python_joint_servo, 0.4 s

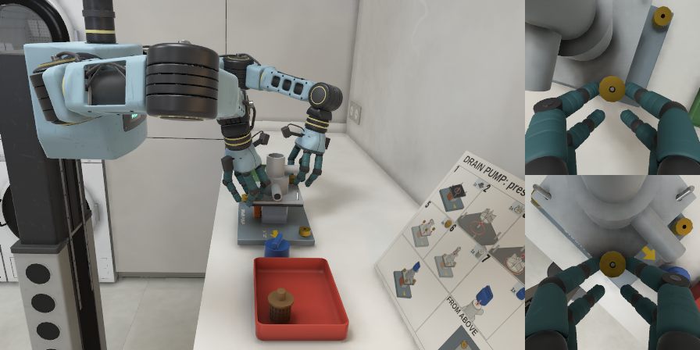R joints 103 42 -110 129 80 -63 132, 384 -66 107, 18 19 -97, 73 -69 0, 23, tips 18 -19 131, 19 20 132, -19 17 131, -19 -17 131. L joints 90 15 -98 61 107 -89 -27, 520 60 107, -24 -8 -97, -30 96 0, 23, tips 18 19 131, 19 -20 131, -19 -17 131, -19 18 131. Torso joints 799. Base. Camera 377 -920 463, 4 94 -34, 100 -3 4
right.servo_j([1.794, 0.726, -1.923, 2.247, 1.391, -1.107, 2.312])
right.gripper.move(0.023)
right.move_thumb(0.018, -0.019, 0.131)
right.move_index(0.019, 0.020, 0.132)
right.move_middle(-0.019, 0.017, 0.131)
right.move_ring(-0.019, -0.017, 0.131)
left.servo_j([1.572, 0.253, -1.709, 1.072, 1.867, -1.560, -0.472])
left.gripper.move(0.023)
left.move_thumb(0.018, 0.019, 0.131)
left.move_index(0.019, -0.020, 0.131)
left.move_middle(-0.019, -0.017, 0.131)
left.move_ring(-0.019, 0.018, 0.131)
torso.move(0.799)
base.move(0.000, 0.000, 0.000)

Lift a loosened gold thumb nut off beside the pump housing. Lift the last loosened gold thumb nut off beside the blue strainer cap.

right.servo_j([1.794, 0.736, -1.924, 2.240, 1.405, -1.100, 2.222])
right.gripper.move(0.004)
right.move_thumb(0.018, 0.008, 0.118)
right.move_index(0.019, -0.021, 0.106)
right.move_middle(-0.019, -0.018, 0.110)
right.move_ring(-0.019, 0.018, 0.110)
left.servo_j([1.571, 0.294, -1.703, 1.122, 1.870, -1.530, -0.342])
left.gripper.move(0.004)
left.move_thumb(0.018, -0.013, 0.113)
left.move_index(0.019, 0.024, 0.101)
left.move_middle(-0.019, 0.024, 0.103)
left.move_ring(-0.019, -0.023, 0.103)
